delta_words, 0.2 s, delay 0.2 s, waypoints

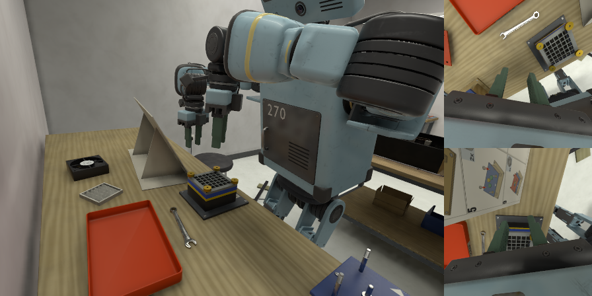R -85 270 778, 1 100 1, 62 -1 78, 37. L 6 167 517, -1 100 0, 23 1 97, 37. Base. Camera 432, 3 34 94, 100 -8 0

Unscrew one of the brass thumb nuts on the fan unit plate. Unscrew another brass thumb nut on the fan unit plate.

R right 2 down 27 near 80 cw 7 L right 34 down 70 away 67 cw 23 B500500500
